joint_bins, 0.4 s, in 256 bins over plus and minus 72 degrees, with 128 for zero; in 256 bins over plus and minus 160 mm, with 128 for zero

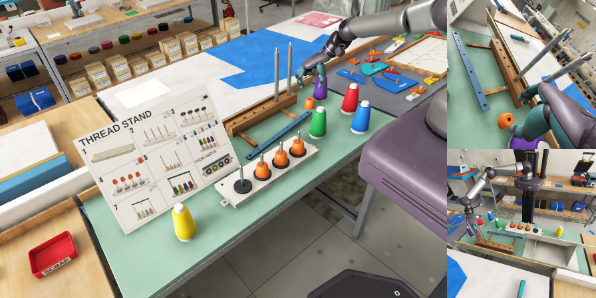R joints 50 93 64 47 -36 50 -71, 679 -205 109, -1 1 -100, 70 72 0, 52, tips 15 13 125, 24 80 126, 7 80 125, -10 40 66, -21 39 60. Torso joints 845. Base. Camera -110 528 690, 71 -29 -64, -46 -88 -11

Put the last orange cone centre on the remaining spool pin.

125 134 128 120 129 129 122 138 128 128 128 128 128 128 128 128 128 128 128 128 128 128 128 128 128 128 128
